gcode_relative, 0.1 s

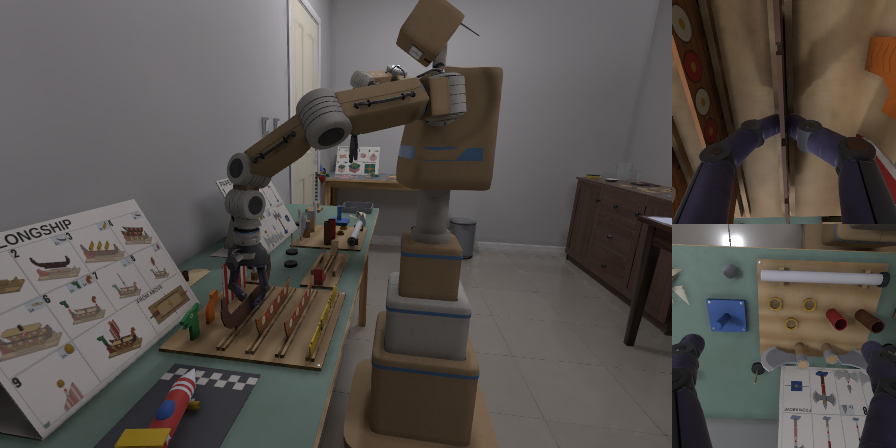R 307 -351 314, 0 0 -100, 0 100 0, 126, tips 0 -74 146, 0 74 147. L 441 438 32, 0 1 -100, 100 1 0, 0, tips 0 7 145, 0 -6 146. Base. Camera 113 1166 423, 17 -95 -25, -98 -18 2

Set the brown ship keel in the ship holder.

T2 G91 G1 X0.6 Y-0.4 Z8.2 A0.0 B0.0 C0.0 S0.1
